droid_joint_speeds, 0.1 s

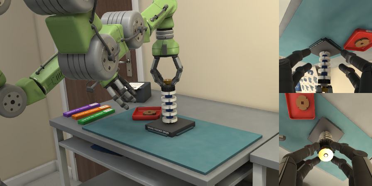R joints -22 25 67 13 132 132 -154, 586 4 1066, 0 0 -100, 62 -79 0, 24, tips 19 -20 146, 18 20 147, -18 19 147, -18 -20 146. L joints 2 -28 47 99 61 -109 -94, 488 101 1009, 44 -43 -79, 69 72 0, 65, tips 18 40 146, 18 -40 147, -18 -40 147, -18 40 147. Torso joints 805. Base. Camera -279 -789 1353, 65 71 -27, 72 -69 -7

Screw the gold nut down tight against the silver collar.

[0.00, -0.05, 0.04, 0.03, 0.01, -0.01, 0.01, 0.81, 0.000, 0.000, 0.000, 0.000, 0.000, 0.000, 0.000, 0.000, 0.000, 0.000, 0.000, 0.000, 0.00, 0.00, 0.00, 0.00, 0.00, 0.00, 0.00, 0.49, 0.000, 0.000, 0.000, 0.000, 0.000, 0.000, 0.000, 0.000, 0.000, 0.000, 0.000, 0.000, 0.000, 0.000, 0.000, 0.00]
